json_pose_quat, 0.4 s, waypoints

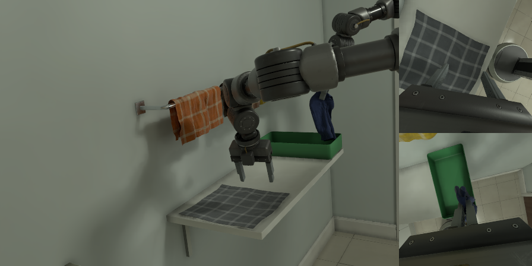R 587 -363 1039, 37 0 -93, 1 -100 0, 6. L 598 228 911, 6 -33 -94, -98 -19 0, 76. Base. Camera 41 1253 1339, 57 -79 -23, -82 -56 -12
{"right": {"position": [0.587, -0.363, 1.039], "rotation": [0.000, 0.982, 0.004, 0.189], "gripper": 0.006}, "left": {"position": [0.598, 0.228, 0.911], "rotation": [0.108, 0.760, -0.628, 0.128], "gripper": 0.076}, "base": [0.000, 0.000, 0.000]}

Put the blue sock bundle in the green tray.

{"right": {"position": [0.586, -0.260, 0.916], "rotation": [0.016, 0.982, 0.011, 0.189], "gripper": 0.003}}
